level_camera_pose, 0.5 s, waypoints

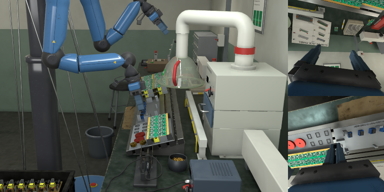R -13 485 1493, 26 96 -2, 5 1 100, 9. L 122 180 1979, 65 75 14, -2 -16 99, 94. Base. Camera 608, 0 28 96, 100 0 0
R497621623526596498505501600009 L530545745565575514498484599094 B500500500

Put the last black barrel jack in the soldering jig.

R497622664526597499505500600006
